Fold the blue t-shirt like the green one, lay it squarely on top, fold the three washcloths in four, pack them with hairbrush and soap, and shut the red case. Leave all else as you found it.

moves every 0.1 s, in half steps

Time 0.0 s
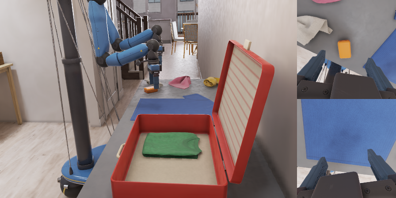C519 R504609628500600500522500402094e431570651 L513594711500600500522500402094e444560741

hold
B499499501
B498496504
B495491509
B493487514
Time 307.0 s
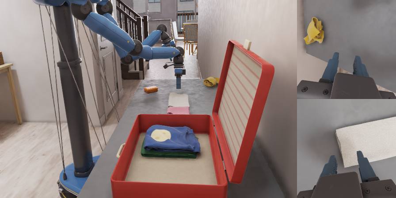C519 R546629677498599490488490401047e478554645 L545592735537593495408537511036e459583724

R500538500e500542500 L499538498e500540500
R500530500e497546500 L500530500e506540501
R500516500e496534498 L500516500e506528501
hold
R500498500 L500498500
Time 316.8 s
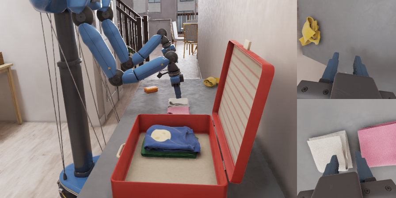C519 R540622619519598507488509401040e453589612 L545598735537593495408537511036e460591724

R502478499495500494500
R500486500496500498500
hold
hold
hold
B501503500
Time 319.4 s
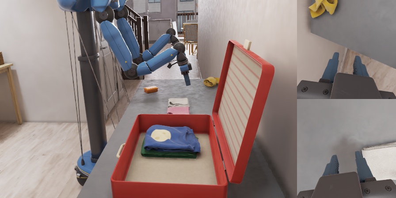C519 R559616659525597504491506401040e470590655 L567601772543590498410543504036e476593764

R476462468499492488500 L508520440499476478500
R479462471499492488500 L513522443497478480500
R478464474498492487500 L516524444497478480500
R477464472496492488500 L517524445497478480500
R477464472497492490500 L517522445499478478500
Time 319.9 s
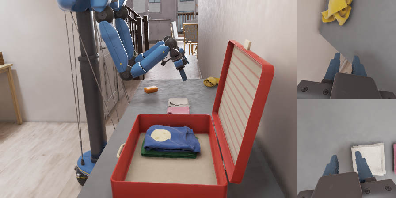C519 R552605651536593505500505400040e463593652 L570607756559580508421560485030e464596759

R475464473499492488500 L518524447499478478500
R475466473499494488500 L520524450497478480500
R477468475498494487500 L521524455497478480500
R476468478498492487500 L522526456500478480500
R476468478499490488500 L525526457502478479500
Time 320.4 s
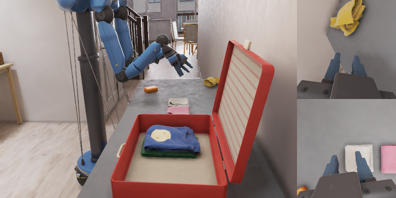C519 R545596644547588506507503400040e457595650 L576614742571567522440574469030e462596756

R475470479499490488500 L530526460503478480500
R475470479499490488500 L533528461503478480500
R476470481501492487500 L539530462505478479500
R474470482501492487500 L542530462505478479500
R473470483501490487500 L543530464505478479500
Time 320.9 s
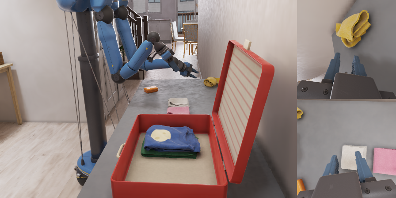C519 R538587638557582511517501401040e451596649 L586622731576551541464585462030e473593747

R474474485501490487500 L543530468505478479500
R479480488500492490500 L537524476504482485500
R486484491500496493500 L527518483502488489500
R492492496 L513512491
hold
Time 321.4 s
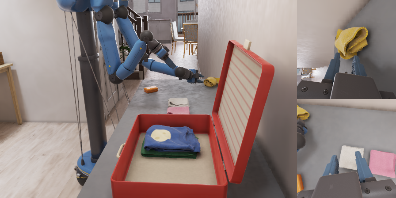C519 R533582635563577514523500403040e448596649 L595628725575539553481590461030e486586737

hold
hold
R500500500500498500500 L505500504
L510502507500498500500
R499500498500500500500 L517504513
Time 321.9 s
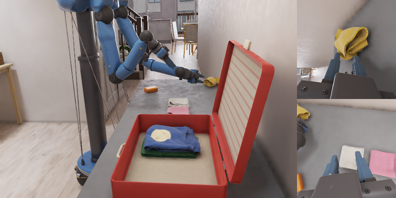C519 R533582635562577515523500403040e448596649 L596628725575539553481590461030e487586737

R500498500 L519502516
L520502517
L520500517
L520498517
L522496516
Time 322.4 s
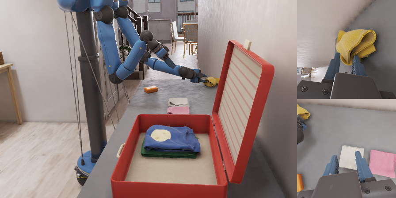C519 R533582635563577515523500403040e448596649 L602629730575539553481590460030e491584737

L521494515
L519490516
L515492514
L510494510
L505496504
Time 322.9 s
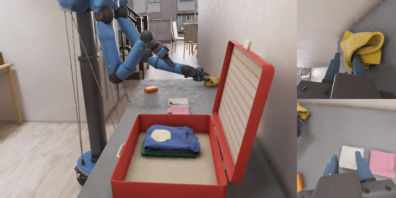C519 R533582635563577515523500403040e448596649 L606627734575539553481590461030e494582738

L501498502
hold
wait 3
L498500497
L494498495
L490498493
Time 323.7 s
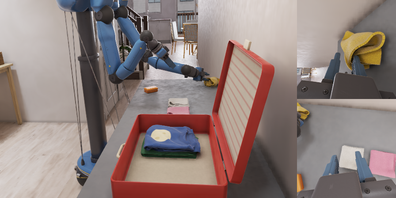C519 R533582635563577515523500403040e448596649 L606627733575539553481590461030e494582738

L490496493501500502500
L492494493
L494492495
L495490496
L499490498
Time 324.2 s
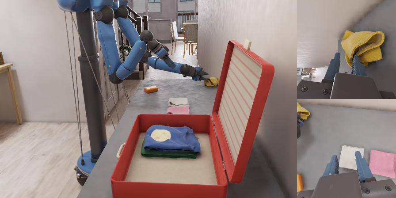C519 R533582635563577515523500403040e448596649 L604625732575540553480590461030e492583738

hold
hold
hold
L501500502
L505500504500500497500
L512500506
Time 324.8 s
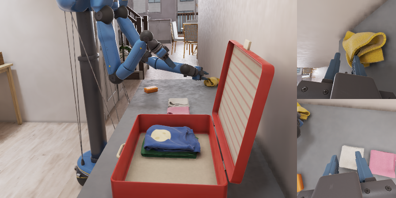C519 R533582635563577515523500403040e448596649 L605625732575539554481590461030e492583738

L515500507
L515498507
L513498508
L513496508
L515494507
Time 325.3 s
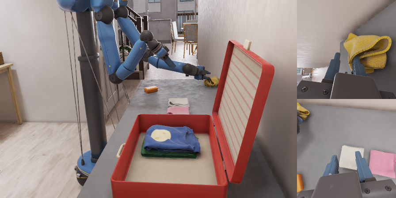C519 R533582635563577515523500403040e448596649 L609624734575539554481590461030e495581738

L512494506
L508496504
hold
hold
hold
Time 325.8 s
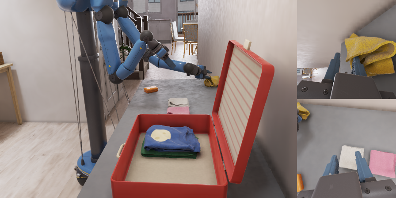C519 R533582635563577515523500403040e448596649 L610623735575539554481590461030e497580738

hold
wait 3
L500500500500502500494
L500500500505504504500
L499500498510504507500
L499500496516508511500
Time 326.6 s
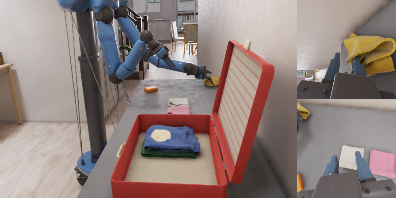C519 R533582635563577515523500403040e448596649 L610624735575539553477591467024e497580738

L499500496521512515500
L499502496522512516500
L499502496522510516500
L499502498523512515500
L500502500523512515500
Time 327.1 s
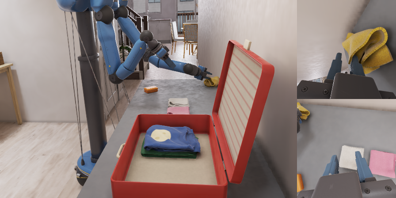C519 R533582635563577515523500403040e448596649 L610624734576538553460591491024e497580737

L501502502519510513500
L503502500516508511500
L504502502
L508502504
L512506509500500500500
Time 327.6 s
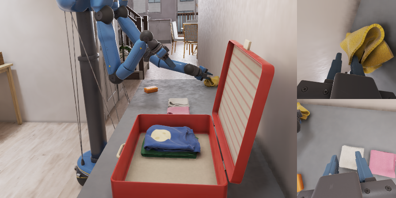C519 R533582635563577515523500403040e448596649 L612625735576538553454589501024e499579737

L513506511
L512504509
L509502506
hold
L501500502
